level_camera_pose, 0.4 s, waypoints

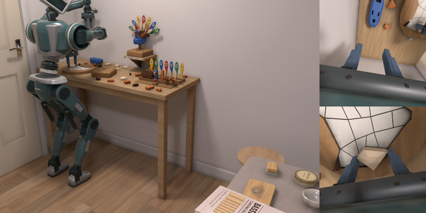R -724 600 2525, 0 100 0, -55 0 -84, 62. L -618 324 2779, 0 100 -1, -56 -1 -83, 45. Base. Camera 643, 0 36 93, 100 0 0
R319650881500600500445500416062 L345581945500600499444499417045 B500500500

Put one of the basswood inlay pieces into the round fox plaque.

R319652881500600500445500416060
